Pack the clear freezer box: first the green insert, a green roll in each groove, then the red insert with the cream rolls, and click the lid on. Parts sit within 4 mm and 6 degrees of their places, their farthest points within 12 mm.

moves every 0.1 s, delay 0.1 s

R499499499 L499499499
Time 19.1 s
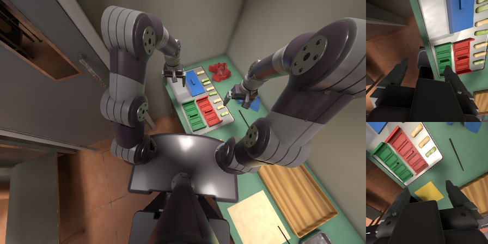C569 R567640328500600500600500491094e554532283 L487648364500600499600500492094e470544315

B500501498
B500504491
B501509482
B501513473
B502517465
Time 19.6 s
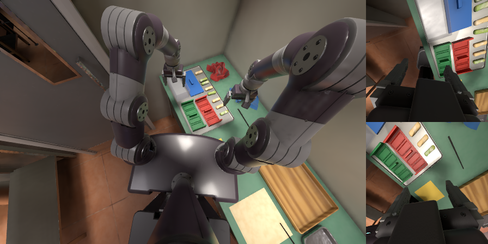C569 R567640328500600500600500491094e554532283 L486648364500600499600500492094e469544315

R498499499 B502521457
B503524450
B503527443
B504531437
B504533433
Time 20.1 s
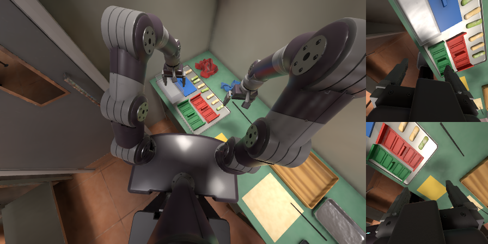C569 R567640328500600500600500491094e555532284 L487648364500600499600500492094e470544314

B505535428
B505536425
B505537422
B505538420
B506538420
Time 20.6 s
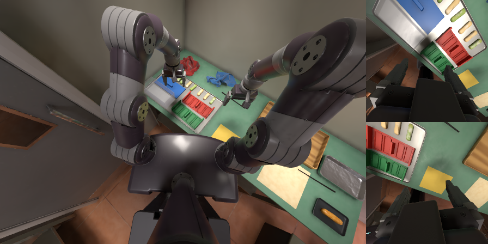C569 R567640328500600500600500491094e556532285 L487648364500600499600500492094e470544314

B506538422
B505537423
B505536425
B505534429
B504533432
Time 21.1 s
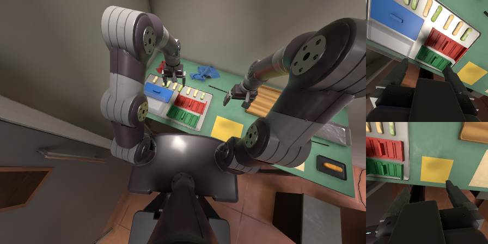C569 R567640328500600500600500491094e555532283 L487648364500600499600500492094e470544316

B503530438
B503527444
B503523452
B503520459
B502516466
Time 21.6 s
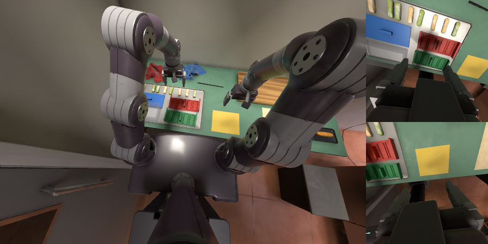C569 R567640328500600500600500491094e556532284 L487648364500600499600500492094e471544315

B501512474
L501499498 B500508483
B500504492
hold
hold
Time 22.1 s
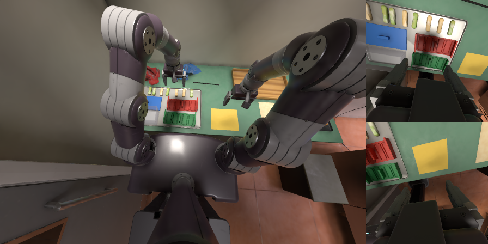C569 R567640328500600500600500491094e555532283 L487648364500600499600500492094e471544315

hold
hold
hold
hold
R499502499e500503501 L499502499e500504500
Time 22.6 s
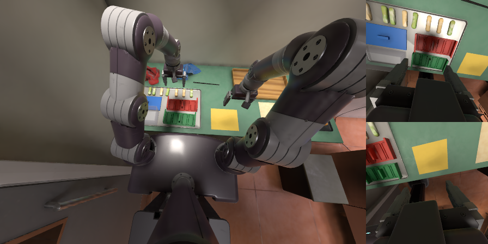C569 R567640328500600500600500491094e555532283 L487648364500600499600500492094e470544315

R500510499e500510501 L500509499e500511501
R500517499e500518501 L500517499e500518501
R500523499e501522502 L500523499e501522502
R499524499e501522503 L499524499e501523502
R499522499e500521502 L499522499e500522501
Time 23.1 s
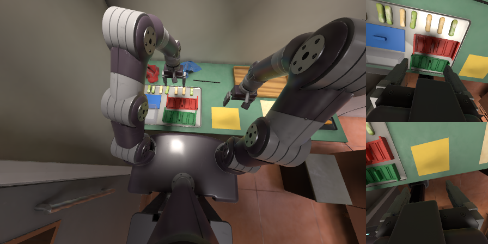C569 R567642328500600500600500491094e555531284 L487649364500600499600500492094e470544316

R499520499e500521500 L499520499e500521501
R500516499e499520497 L500516499e500519499
R500508499e499514495 L500509498e499514497
hold
L499499499
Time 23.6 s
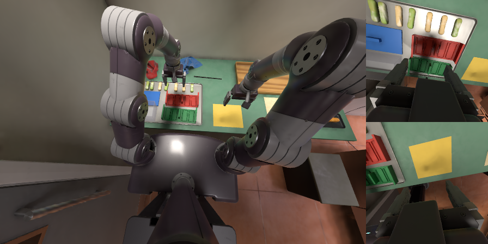C569 R567640328500600500600500491094e554531283 L487648364500600499600500492094e470544315

hold
hold
L500501498500500500460
L502506491500500500460
L503513483500501500460
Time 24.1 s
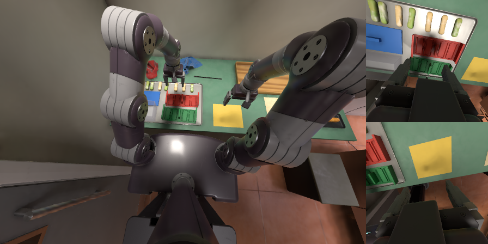C569 R567640328500600500600500491094e554532283 L487649363500600499600500492068e470544315

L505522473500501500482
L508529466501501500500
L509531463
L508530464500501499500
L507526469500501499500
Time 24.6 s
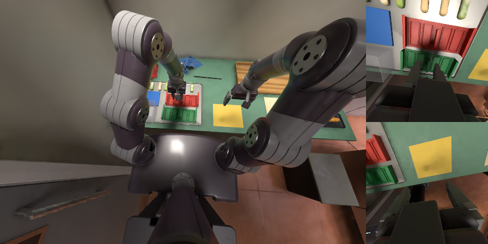C569 R567640328500600500600500491094e554532283 L491663347499600500600501490036e475546314

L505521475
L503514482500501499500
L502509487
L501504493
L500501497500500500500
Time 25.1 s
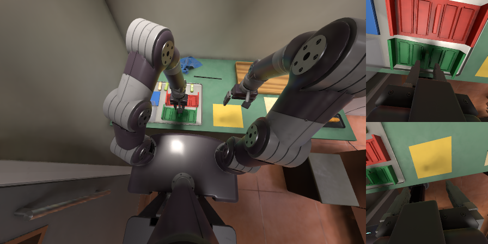C569 R567640328500600500600500491094e554532283 L493672337500600500599500489036e480550314

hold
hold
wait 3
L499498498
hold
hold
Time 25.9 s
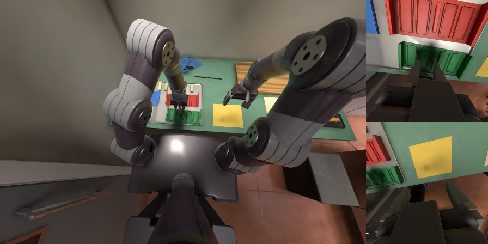C569 R567640328500600500600500491094e554532283 L493672337500600500599500489036e480550314

hold
L507504493
L514509487
L514516486
L511522489
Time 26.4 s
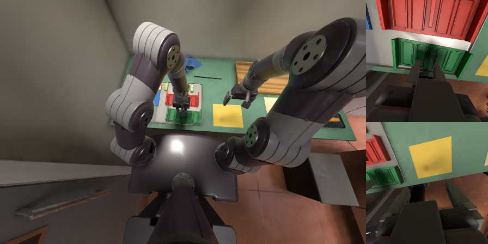C569 R567640328500600500600500491094e555532283 L497675333500600500599500489036e484551314

L506522494
L501520498
L499515499
L499511499
L500507499
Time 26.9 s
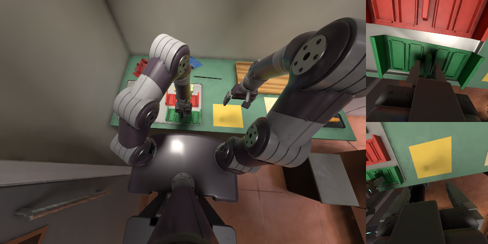C569 R567640328500600500600500491094e554532283 L499686331500600500599500489036e490560318

L499505499500500500471
hold
L499499500
hold
hold
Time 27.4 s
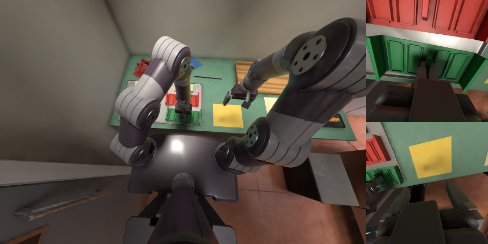C569 R567640328500600500600500491094e554532283 L499688331500600500599500489010e491562319

hold
L500479498
L499459499
L496451499
L490451499500499500500
L475458502501499499500
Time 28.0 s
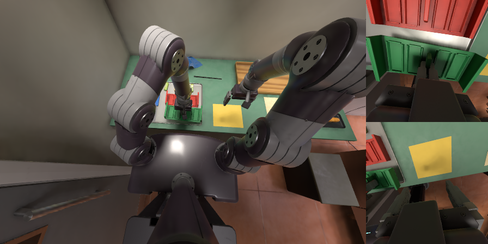C569 R567640328500600500600500491094e554532283 L499674331500600500599500489010e485551312

L460469504501499498500
L450481504501499499500
L446489504502499499500
L445495504502499499500
L444498504502499499500
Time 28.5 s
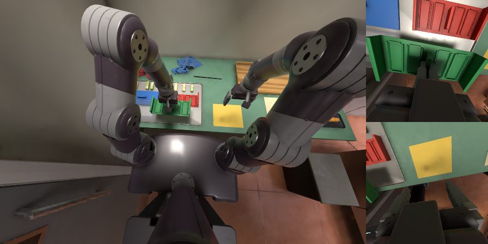C569 R567640328500600500600500491094e555532283 L478659333504600502599497490010e467539304

L444499504501499499500
L444499503501499499500
L446500503502499500500
L449500503502499500500
L457500502501499500500
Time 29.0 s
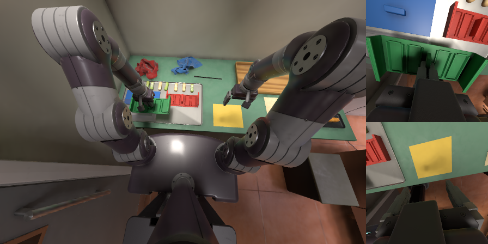C569 R567640328500600500600500491094e555532283 L449659336508600505599492492010e449538304

L465499502501499500500
L474499501
L483499500
L491499499
hold
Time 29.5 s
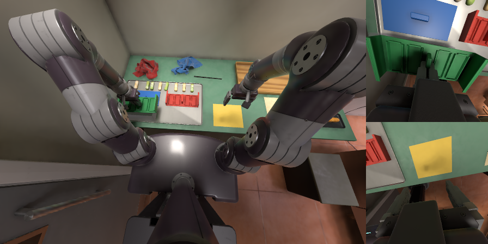C569 R567640328500600500600500491094e555532283 L432659338510599507599491493010e439540304

L500499499
hold
hold
L496501495501499500500
L492502491
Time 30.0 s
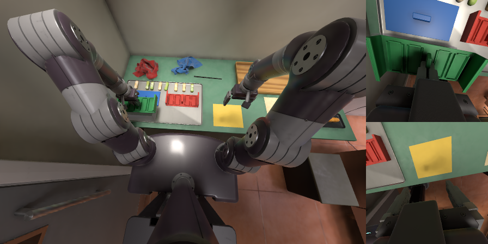C569 R567640328500600500600500491094e555532283 L431659338509599507599492493010e439540304

L493503491501500500500
L496505492
L498505493
L500505493
L499506496
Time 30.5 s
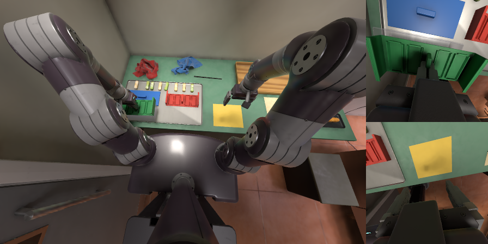C569 R567640328500600500600500491094e555532283 L428662333509599508599491493010e436541303

L498507498
L498508499
L498508500499500500500
L499509500497499502504
L500514501496499504500
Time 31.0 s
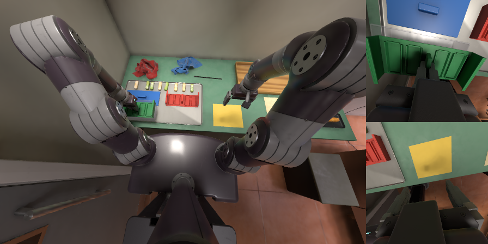C569 R567640329500600500600500491094e554532283 L427665333507600507600494493011e435543306

L502521501496500503500
Re500501499 L502530502497500502500e495521530
L497501503500500500500
hold
hold
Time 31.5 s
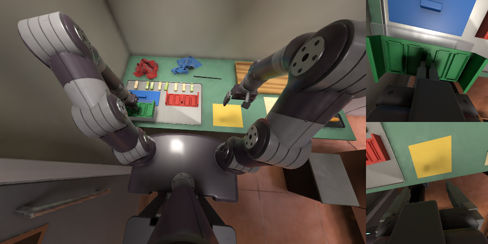C569 R567640329500600500600500491094e554532283 L426666333501600502600499494010e436543309

hold
hold
L501493502501500498504
L501485505502500497500
L499485510504501496500
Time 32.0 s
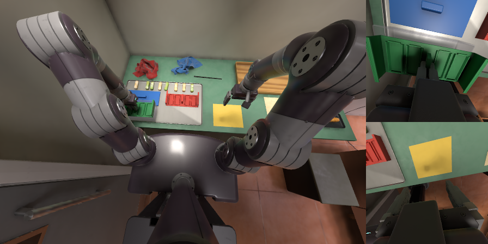C569 R567640328500600500600500491094e555532283 L426665334502600502600498494010e436543308

L498491513505501495500
L498495513505500495500
L499497509504500497500
hold
L500498500
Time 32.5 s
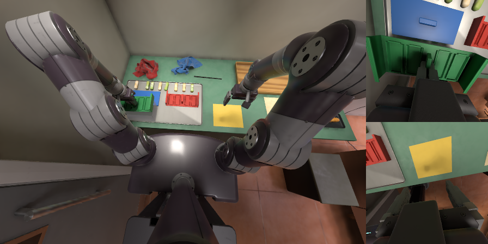C569 R567640328500600500600500491094e555532283 L426661340510599510599490493010e435542305

hold
hold
hold
L500501495
L499502492499500500500
L498503491
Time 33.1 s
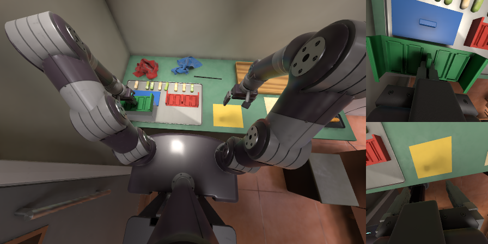C569 R567640328500600500600500491094e555532283 L426661340510599510599491493010e435542305

L498505492
L499505493
L499505494
L499506496
L498506498
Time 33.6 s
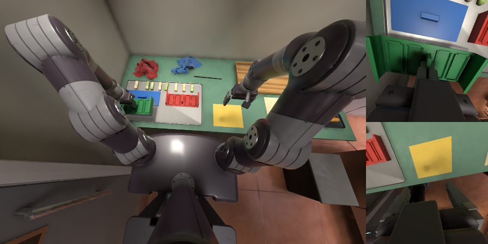C569 R567640328500600500600500491094e555532283 L425664336510599509599490493010e433543305

L497506499
L497507499499500502500
L499508499497499504500
L501510500496499506500
L502515501496500505500
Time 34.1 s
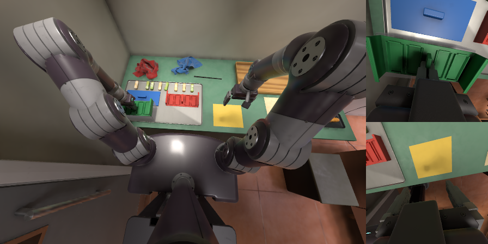C569 R567640328500600500600500491094e555532283 L424669336506600506600494494010e432547311

L502520501497500504500
L501524500
L500526499
L500524498
L500519498
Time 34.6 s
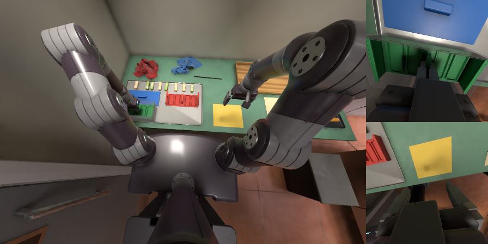C569 R567640328500600500600500491094e555532283 L424680336501600502600499494010e430555319

L500513499
L500508499
L501503499
L501500499
hold
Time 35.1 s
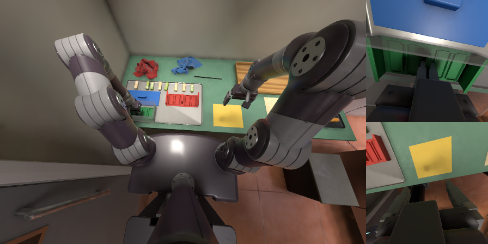C569 R567640328500600500600500491094e555532283 L424688336501600502600499494010e429562322

hold
L500500500500500500514
hold
hold
hold
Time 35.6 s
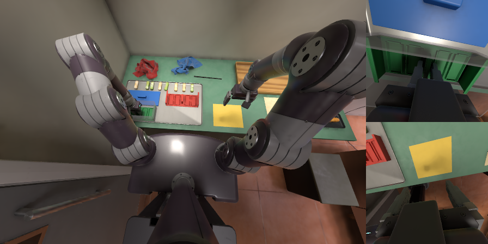C569 R567640328500600500600500491094e555532283 L424688336501600502600499494024e429562322

hold
hold
hold
L500480498
L501460499
L508455506500501500500
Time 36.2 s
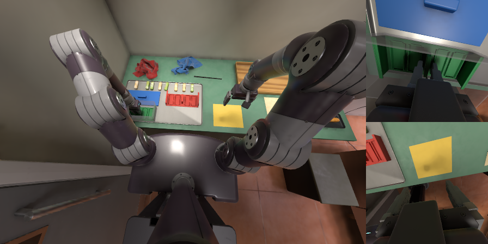C569 R567640328500600500600500491094e555532282 L424682336501600502600499494024e430559321

L516458516500502500500
L524467527499502500500
L530477536499502500500
L534486541500503500500
L535492542500503499519
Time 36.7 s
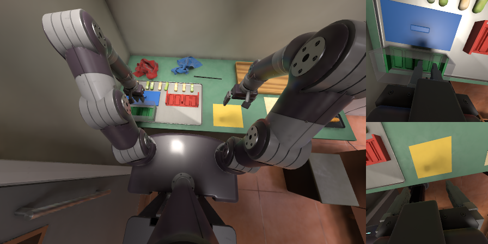C569 R567640328500600500600500491094e555532283 L435664350500600502600500491024e441546316

L536496542500503499500
L536498541500503499500
L535501541500503499500
L535504541500503500500
L535509541500503500500
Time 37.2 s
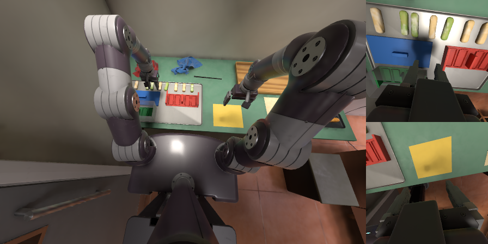C569 R567640328500600500600500491094e555532283 L454664373500600500599500485043e453552326

L533515539501503499500
L527523532501503499500
L521528524
L512526513501501500500
L505519505
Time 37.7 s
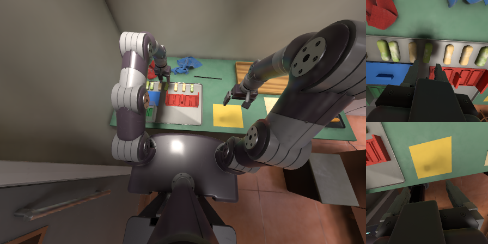C569 R567640328500600500600500491094e554532282 L468676390500600499598500481043e462570338

L501510501
hold
hold
hold
hold
L499509500500499500500
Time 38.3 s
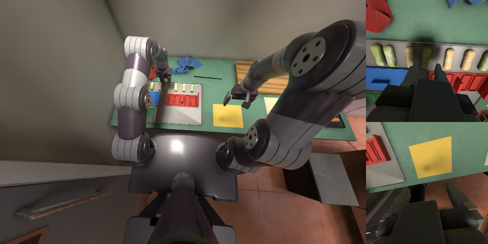C569 R567640328500600500600500491094e554532282 L469680391500600500598500480043e463575340

L497518501500498500500
L497520501
L499519500
L500513499
L500506499501500500478
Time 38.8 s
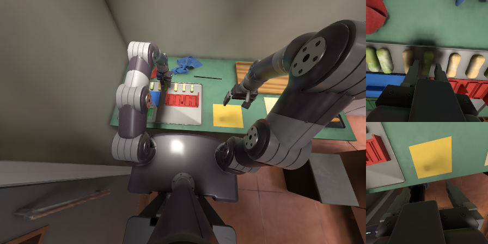C569 R567640328500600500600500491094e555532282 L468688391500600499598500482043e463582342

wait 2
L500498499
hold
L500499499500500500497
hold
L500497499
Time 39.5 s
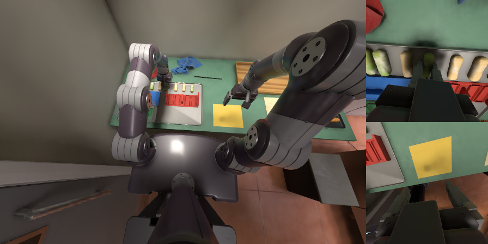C569 R567640328500600500600500491094e554532282 L468690391500600500598500482023e463583343

L499488498
L498477496500500499500
L495466490500499499500
L492459481500499499500
L487460470499498498500
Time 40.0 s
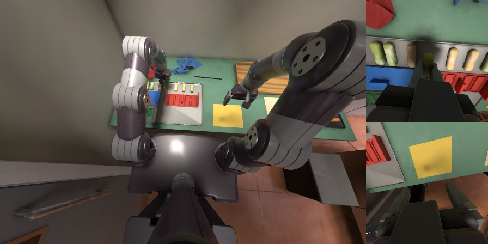C569 R567640328500600500600500491094e554532282 L467679388501600500599499483023e462574339

L482467461499497497500
L480476456499497496500
L478484452498497496500
L477490451498496496500
L477495451499496497500e483479479
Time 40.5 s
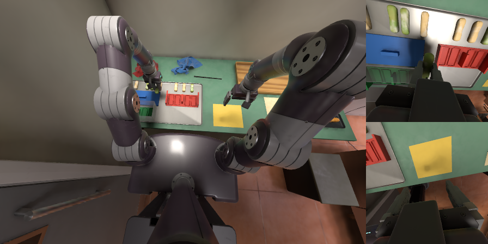C569 R567640328500600500600500491094e555532282 L457665366508600500599492489023e454553325

Re501499503 L477498450499497497500e482482482
L478499451498497496500
L481500457498497497500
L484500463499497498500
L488500473499498498500
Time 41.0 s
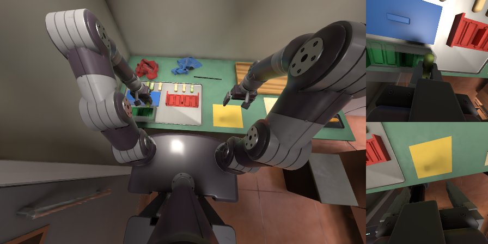C569 R567641328500600500600500491094e555533283 L446665342514599500599486495023e444545314

L492500483
L496499491
hold
hold
hold
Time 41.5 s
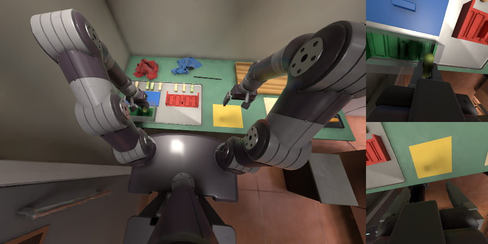C569 R567641328500600500600500491094e555533283 L443665335516599499599484496023e441543310

hold
L500510499500499500500
L500522499
L500531500
L501536500
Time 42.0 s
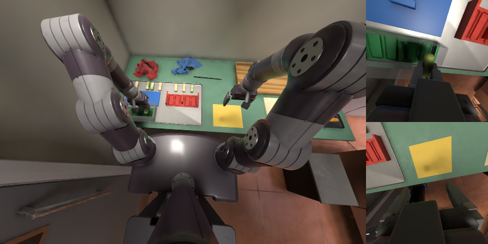C569 R567641328500600500600500491094e555533283 L443671335516599499599484497023e440547314

L502535499
L503529499
L503520499
L502512498
L501505499
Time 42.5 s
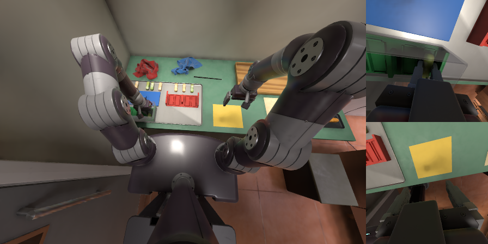C569 R567641328500600500600500491094e555533283 L444688335516599499599484497023e438563322

L500500500500499500500
L500499500
hold
hold
L500499499
L499499500
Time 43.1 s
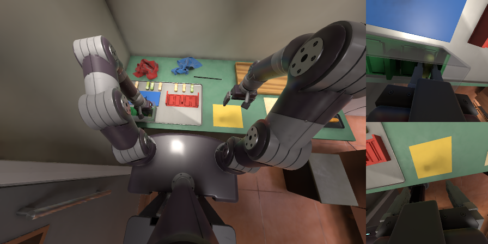C569 R567641328500600500600500491094e555533283 L444689335516599499599484498023e438563323

hold
hold
hold
L500499499501500500503
hold
L500499499500500500503
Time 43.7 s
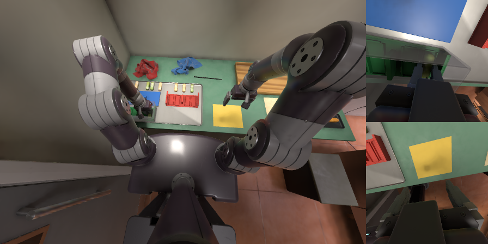C569 R567641328500600500600500491094e555533283 L444689336516599499599484498026e438563322

hold
hold
hold
hold
L498481499
